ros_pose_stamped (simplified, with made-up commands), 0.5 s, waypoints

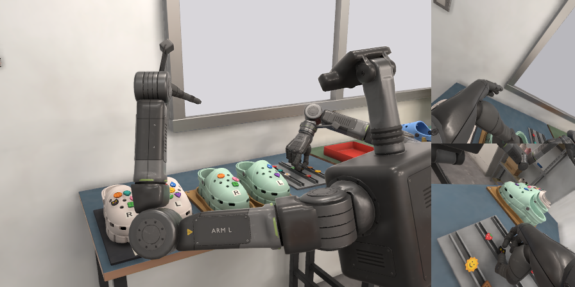R 553 -274 30, 0 2 -100, -16 99 2, 5, tips 18 32 106, 19 60 108, 6 44 67, -10 41 60, -21 40 55. L 565 231 359, 21 -90 -38, -98 -21 -3, 96, tips 15 12 123, 21 -106 124, 4 -106 125, -13 -107 122, -28 -104 102. Base. Camera -279 761 509, 76 -58 -27, -61 -79 -3
right_pose: {position: {x: 0.5529, y: -0.2736, z: 0.0302}, orientation: {x: -0.080, y: 0.997, z: 0.010, w: 0.002}}
right_gripper: {position: 0.0053}
right_thumb: {thumb_x: 0.0176, thumb_y: 0.0316, thumb_z: 0.1062}
right_index: {index_x: 0.0187, index_y: 0.0602, index_z: 0.1077}
right_middle: {middle_x: 0.0064, middle_y: 0.0436, middle_z: 0.0674}
right_ring: {ring_x: -0.0099, ring_y: 0.0411, ring_z: 0.0604}
right_little: {little_x: -0.0213, little_y: 0.0402, little_z: 0.0548}
left_pose: {position: {x: 0.5652, y: 0.2307, z: 0.3587}, orientation: {x: 0.642, y: -0.528, z: 0.440, w: 0.339}}
left_gripper: {position: 0.0960}
left_thumb: {thumb_x: 0.0150, thumb_y: 0.0120, thumb_z: 0.1231}
left_index: {index_x: 0.0211, index_y: -0.1057, index_z: 0.1242}
left_middle: {middle_x: 0.0040, middle_y: -0.1062, middle_z: 0.1253}
left_ring: {ring_x: -0.0126, ring_y: -0.1069, ring_z: 0.1215}
left_little: {little_x: -0.0281, little_y: -0.1044, little_z: 0.1022}
base: {forward: 0.0000, left: 0.0000, turn_left: 0.000}

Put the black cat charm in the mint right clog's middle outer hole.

right_pose: {position: {x: 0.5458, y: -0.2175, z: 0.1102}, orientation: {x: 0.038, y: 0.998, z: -0.011, w: 0.041}}
right_gripper: {position: 0.0026}
right_thumb: {thumb_x: 0.0177, thumb_y: 0.0333, thumb_z: 0.1050}
right_index: {index_x: 0.0192, index_y: 0.0569, index_z: 0.1063}
right_middle: {middle_x: 0.0063, middle_y: 0.0436, middle_z: 0.0673}
right_ring: {ring_x: -0.0099, ring_y: 0.0412, ring_z: 0.0600}
right_little: {little_x: -0.0207, little_y: 0.0395, little_z: 0.0555}
left_pose: {position: {x: 0.5650, y: 0.2309, z: 0.3592}, orientation: {x: 0.642, y: -0.528, z: 0.440, w: 0.339}}
base: {forward: 0.0001, left: 0.0002, turn_left: 0.000}
